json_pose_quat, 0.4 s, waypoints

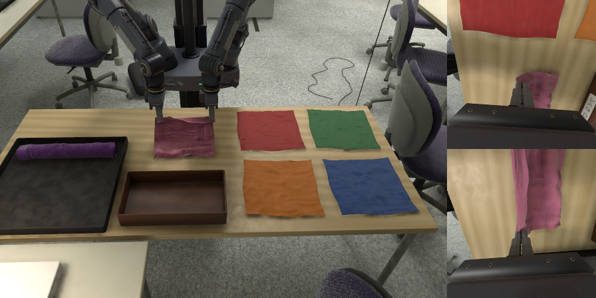R 466 -105 107, 0 0 -100, 100 0 0, 2. L 467 96 106, 0 0 -100, 100 -1 0, 2. Base. Camera 1567 88 927, -74 4 -67, 4 100 1
{"right": {"position": [0.466, -0.105, 0.107], "rotation": [0.001, -0.709, -0.706, -0.001], "gripper": 0.002}, "left": {"position": [0.467, 0.096, 0.106], "rotation": [0.001, 0.709, 0.705, 0.002], "gripper": 0.002}, "base": [0.000, 0.000, 0.000]}

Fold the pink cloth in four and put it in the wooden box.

{"right": {"position": [0.415, -0.104, 0.078], "rotation": [0.003, -0.710, -0.704, -0.001], "gripper": 0.000}, "left": {"position": [0.416, 0.097, 0.077], "rotation": [-0.001, 0.709, 0.705, 0.003], "gripper": 0.000}}
